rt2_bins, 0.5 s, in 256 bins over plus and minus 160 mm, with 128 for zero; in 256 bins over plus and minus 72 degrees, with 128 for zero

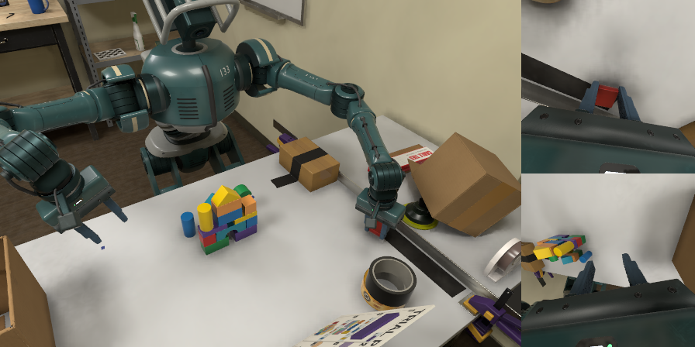R 448 -361 239, -6 31 -95, 17 -94 -31, 50. L 606 251 24, -3 16 -99, -96 -27 -2, 34. Base. Camera 999 -353 744, -67 41 -63, 52 85 0

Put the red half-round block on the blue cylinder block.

0 129 143 130 133 118 138 139 127 127 144 127 127 127 255 128 128 128
